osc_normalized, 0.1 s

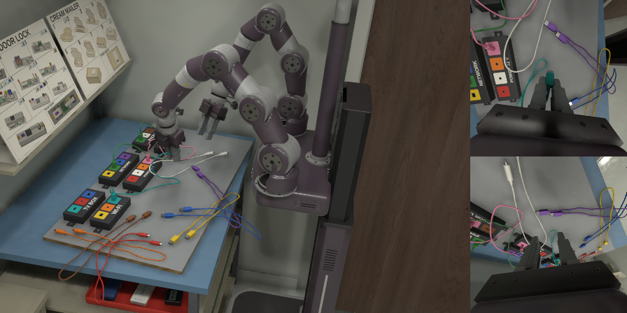R 363 -131 169, 24 32 -92, -81 58 -1, 36. L 433 29 152, -9 -24 -97, -93 37 -1, 15. Base. Camera -19 1512 1074, 14 -85 -51, -98 -19 6

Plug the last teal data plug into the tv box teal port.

[-0.002, -0.031, 0.007, -0.007, 0.009, -0.115, 0.24, 0.076, 0.071, 0.004, 0.049, -0.028, -0.089, 0.79, 0.000, 0.000, 0.000]
